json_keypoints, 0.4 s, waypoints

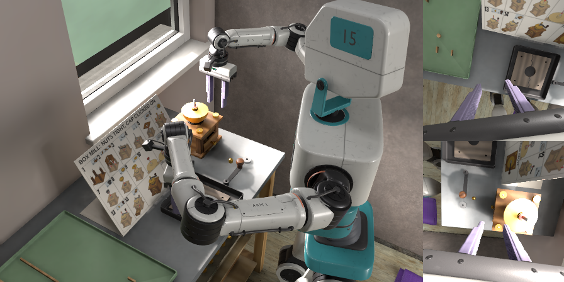R 455 -354 216, 1 0 -100, 94 -33 1, 48. L 450 139 197, 0 0 -100, 5 -100 0, 61. Base. Camera 139 1009 1215, 18 -74 -65, -97 -24 0
{"right": {"points": [453.6, -353.8, 336.2, 422.8, -342.6, 215.8, 487.3, -365.4, 216.6]}, "left": {"points": [450.0, 139.3, 317.3, 451.9, 98.6, 197.4, 447.6, 179.3, 197.2]}, "base": [0.0, 0.0, 0.000]}

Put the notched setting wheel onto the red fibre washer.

{"right": {"points": [337.6, -303.9, 228.1, 305.8, -292.4, 108.0, 370.3, -315.2, 108.2]}, "left": {"points": [449.9, 139.5, 317.4, 451.9, 98.8, 197.5, 447.6, 179.5, 197.3]}}
